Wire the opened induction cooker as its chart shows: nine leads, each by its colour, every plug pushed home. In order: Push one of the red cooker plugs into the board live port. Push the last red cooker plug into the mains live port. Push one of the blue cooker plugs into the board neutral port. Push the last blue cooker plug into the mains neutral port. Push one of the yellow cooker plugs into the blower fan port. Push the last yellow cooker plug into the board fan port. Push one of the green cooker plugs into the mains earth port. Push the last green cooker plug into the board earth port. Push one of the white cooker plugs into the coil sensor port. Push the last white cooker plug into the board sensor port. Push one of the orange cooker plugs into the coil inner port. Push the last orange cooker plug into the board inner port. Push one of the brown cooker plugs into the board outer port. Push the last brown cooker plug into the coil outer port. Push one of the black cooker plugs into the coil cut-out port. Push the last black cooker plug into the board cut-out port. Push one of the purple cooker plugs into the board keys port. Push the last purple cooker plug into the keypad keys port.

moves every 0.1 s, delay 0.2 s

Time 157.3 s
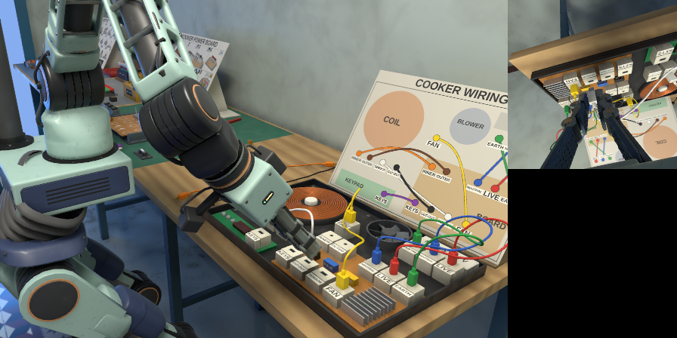C522 R518589395553576537444499583015e445477424

R510506508500500500500
R504502503
hold
hold
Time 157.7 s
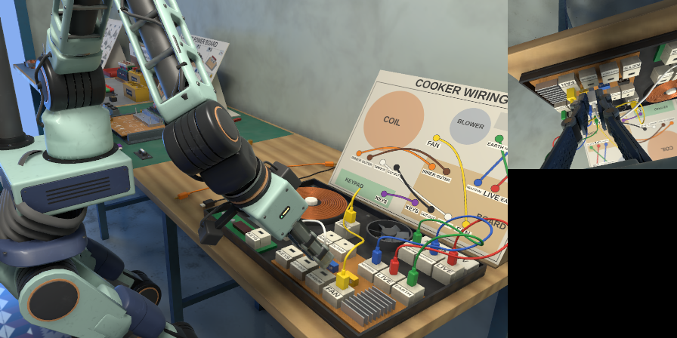C522 R522593398553576537444499583015e447479424

hold
R500503501
R501506501
R501506501
R500504500
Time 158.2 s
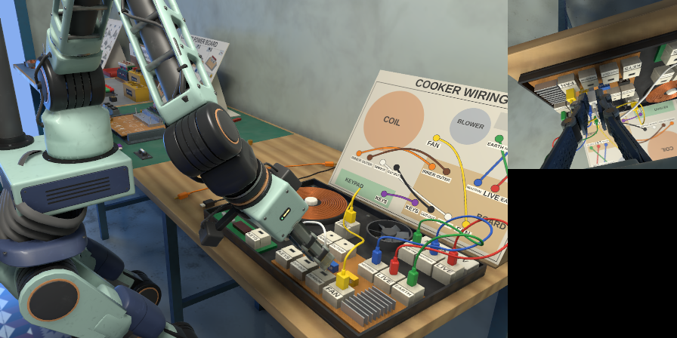C522 R522594399553576537444499583015e447479423

R500504500
R500505500
R500507500
R500509500
